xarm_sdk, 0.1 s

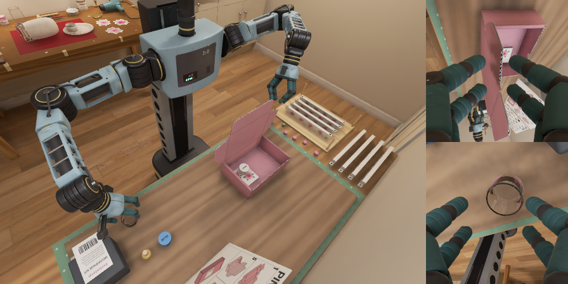R 389 -505 93, 0 26 -97, -52 -83 -22, 58, tips 19 -37 131, 19 37 131, -19 38 131, -19 -38 131. L 421 182 255, 25 -43 -87, 97 11 22, 23, tips 19 20 131, 19 -19 131, -19 -20 131, -19 20 131. Base. Camera 741 -487 782, -45 45 -77, 65 76 6
right.set_servo_cartesian([388.9, -505.3, 93.5, -167.1, 7.5, -30.3])
right.set_gripper_position(445)
right.move_thumb(19.1, -37.4, 130.7)
right.move_index(18.6, 37.3, 130.6)
right.move_middle(-18.6, 37.8, 131.1)
right.move_ring(-18.6, -37.7, 131.2)
left.set_servo_cartesian([420.8, 181.8, 255.2, 165.9, 26.7, 90.2])
left.set_gripper_position(177)
left.move_thumb(18.6, 20.0, 131.1)
left.move_index(18.6, -19.5, 131.0)
left.move_middle(-18.6, -19.5, 131.1)
left.move_ring(-18.6, 19.6, 130.9)
base.move(0.0, 0.0, 0.0)

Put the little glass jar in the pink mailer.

right.set_servo_cartesian([388.5, -506.0, 58.7, -166.8, 7.0, -30.7])
right.set_gripper_position(449)
right.move_thumb(19.1, -37.6, 130.8)
right.move_index(18.6, 37.6, 130.6)
right.move_middle(-18.6, 38.2, 131.1)
left.set_servo_cartesian([420.6, 182.0, 255.2, 165.9, 26.7, 90.2])
left.set_gripper_position(179)
left.move_thumb(18.6, 20.2, 131.1)
left.move_index(18.6, -19.6, 131.2)
left.move_middle(-18.6, -19.9, 131.2)
left.move_ring(-18.6, 20.0, 131.0)
